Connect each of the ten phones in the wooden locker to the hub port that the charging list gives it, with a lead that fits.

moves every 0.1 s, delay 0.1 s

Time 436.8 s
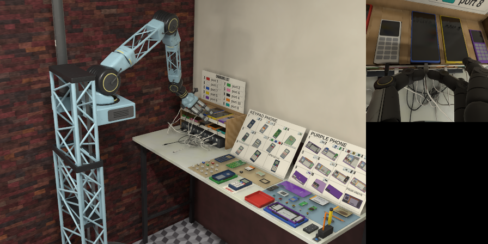C520 R529726894558579523553485417004t500483659i530594676m500511661r470594677e475570824

R499499500500498500500
R500499500500498500500
hold
hold
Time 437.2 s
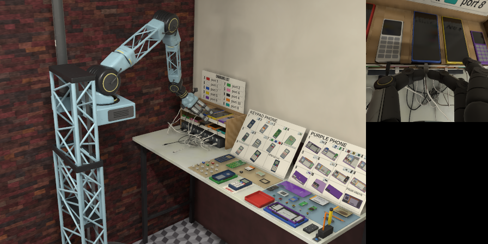C520 R528726894557579524555485418004t500483659i530594676m500511661r470594677e475570823

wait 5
R501500500
hold
R502500500
R502500501
hold
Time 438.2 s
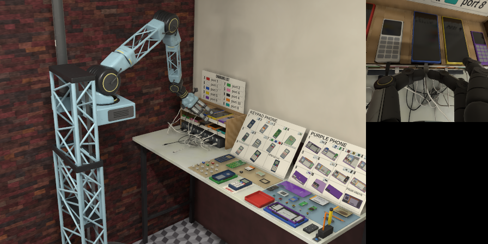C520 R529726894557579524555485418004t500483659i530594676m500511661r470594677e475570823

R502500501
Rt500508495i500501500m500490495r500501500
Rt500509494m500488493
R501500501t500510494m500486493
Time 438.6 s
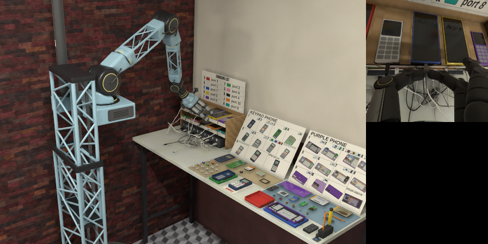C520 R529726894557579524556485418004t500484658i530594676m500511661r470594677e475570823

Rt500511493m500485491
Rm500483490
Rt500512493m500482489
hold
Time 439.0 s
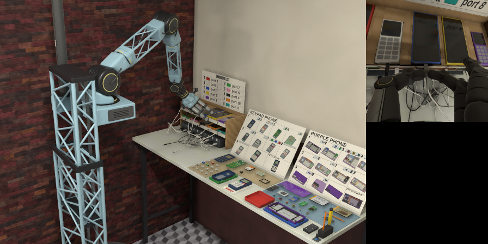C520 R529726894557579524555485418004t500484658i530595676m500511662r470595677e475570823

Rt500515490m500477484
Rm500475483
R501500502t500516489
R502500502
R503500503
R504500504
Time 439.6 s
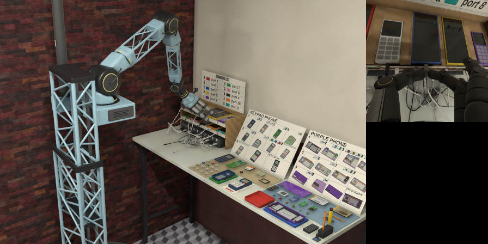C520 R529726894557579524555485418004t500484658i530595676m500511662r470595677e475570823

R505500504
R505499505
R506500505
R505500505
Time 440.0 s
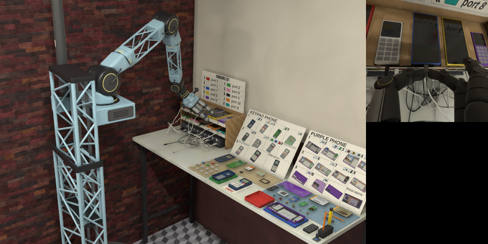C520 R530726895557579524555485418004t500484658i530595676m500512662r470595677e475571824

R505500504
hold
R504500504
hold
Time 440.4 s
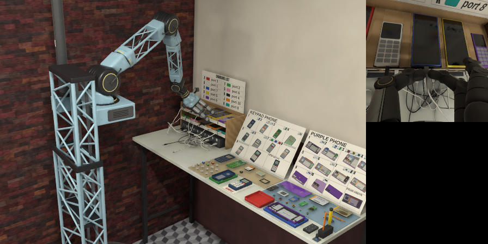C520 R530726895557579524555485418004t500485658i530595676m500512662r470595677e475571824

hold
R502500502
R500500500t500511493m500480487
Rt500504498m500493497
Rt500499500m500501500
hold
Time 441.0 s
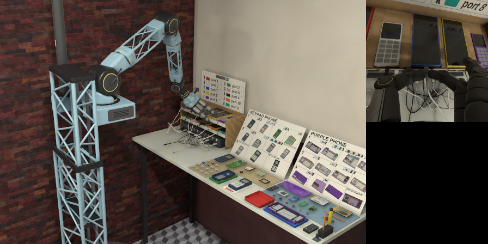C520 R530726895557579524555485418004t500484658i530595676m500512662r470595677e475571824

Rt500499500
Rt500498500m500502500
Rt500496500m500504500
Rt500496500i500510495m500506499r500510495
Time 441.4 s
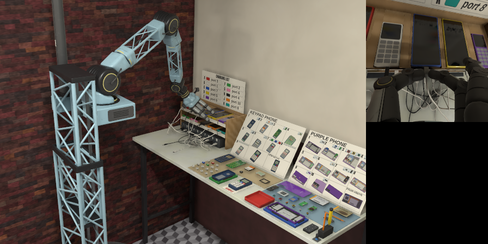C520 R531726896557579524555485418008t500482658i530595676m500514662r470595677e475571824

Rt500498500i500518490m500504499r500517491
Ri500519489m500502499r500517490
R499499499i500516489r500514490
R496497497t500498500i500513490m500502499r500511491
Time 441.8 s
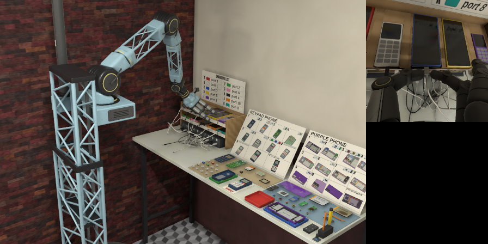C520 R531726895557579524555485418014t500480657i530613666m500518661r470611668e475571824

R491493494r500511491
R484487488i500505495
R479483481498498500500i500503498r500505496
R477484477490487497500
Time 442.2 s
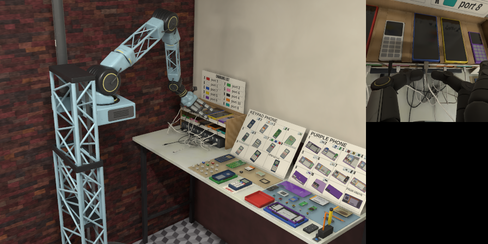C520 R525721891557579524556484419017t500479657i530623658m500519660r470624658e473565821

R478488476480474494500
R480493477473465492500
R482496478471462492500
R484498478471461492500
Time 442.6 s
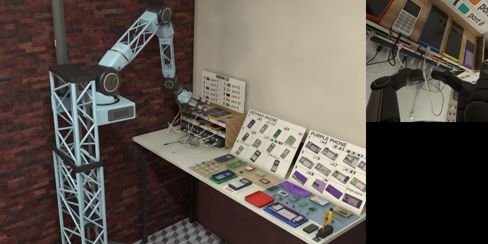C520 R517718883555581523578461451017t500479657i530625657m500519660r470625657e466558821

R486500478471461493500
R487502478472460494500
R487504479472460496500
R489506478472460497500
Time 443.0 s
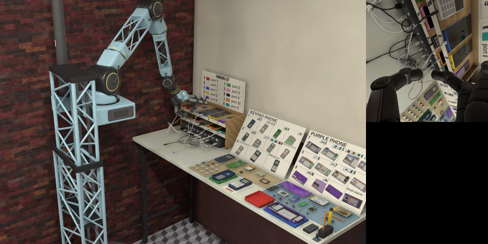C520 R511718873548585520582448525017t500479657i530625657m500519660r470625657e451552826

R488508479473459499500
R489510478474459501500
R490511477475458503500
R490513477476458505500
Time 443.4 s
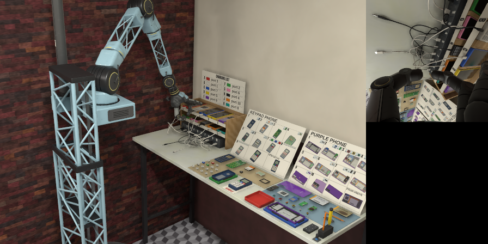C520 R506721866539591514555464575017t500479657i530625657m500519660r470625657e441552831

R490515478477458507500
R491518477478458511500
R492521477479458514500
R492525477482459519500
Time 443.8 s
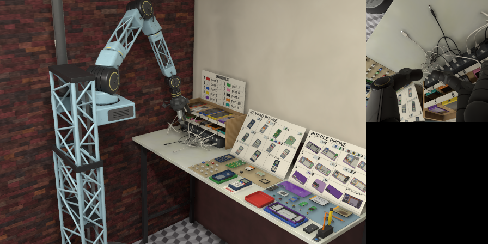C520 R502728857522597503503496600017t500479657i530625657m500519660r470625657e440555835

R492528478484461523500e548524495
R493532478486465527500e555534494
R493534481487470529500e557544496
R493536484489476530500e558553496
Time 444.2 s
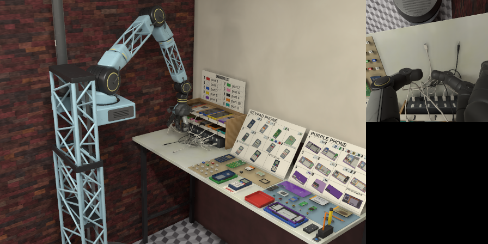C520 R497741847488598484445508583017t500479657i530625657m500519660r470625657e462569833

R494537488490482530500e555561497
R495538492491488528500e552567495
R495537496492492525500e545568494
R496532498494495519500e536559492
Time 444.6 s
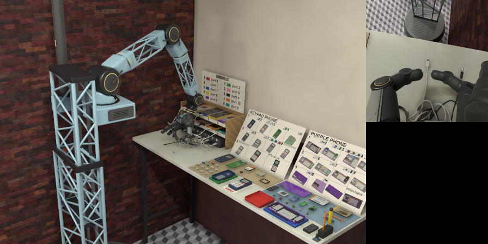C520 R494755843458585467429493570017t500479657i530625657m500519660r470625657e481593831

R496522499497498511500
R498512500
R498505501
R499503501
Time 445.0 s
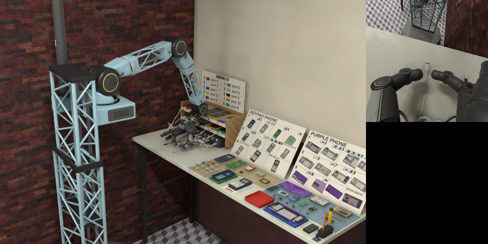C520 R493761842451579463428487569017t500479657i530625657m500519660r470625657e487604830

R500502501
R500502500
hold
hold
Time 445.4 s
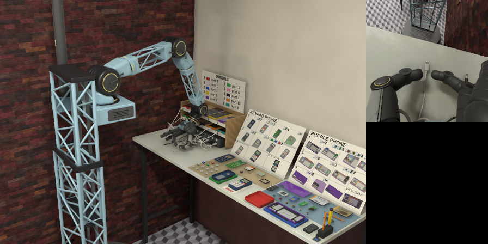C520 R492762842451579464429487569017t500479657i530625657m500519660r470625657e487605830

hold
hold
hold
R497504498500505500500
R495508496500510500500
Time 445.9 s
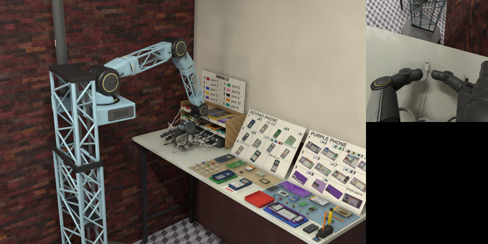C520 R492762842450579465430487570017t500479657i530625657m500519660r470625657e487605830

R495511495500513500500
R497509496500513500500
R498508498
R499507499501504500500
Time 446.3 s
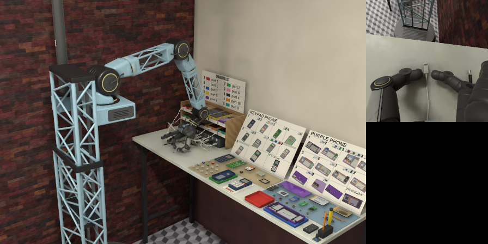C520 R490766841446579472441488580017t500479657i530625657m500519660r470625657e490606827

R499506500
R500505500t500502500m500498500
Rt500504501m500495500
hold
